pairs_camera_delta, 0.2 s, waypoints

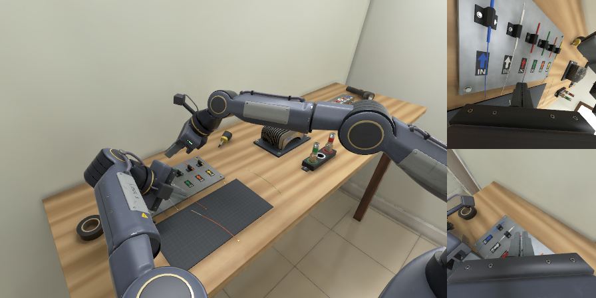R -155 9 700, -71 54 45, 9 -56 82, 4. L -116 122 655, 52 36 78, 45 -89 11, 0. Camera 499, 1 -83 -56

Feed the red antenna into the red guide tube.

R: position x=+0 y=+0 z=+0 grip=+3 | L: position x=-6 y=-6 z=+9 rotation rx=-2.2 ry=-2.1 rz=+2.2 grip=+4
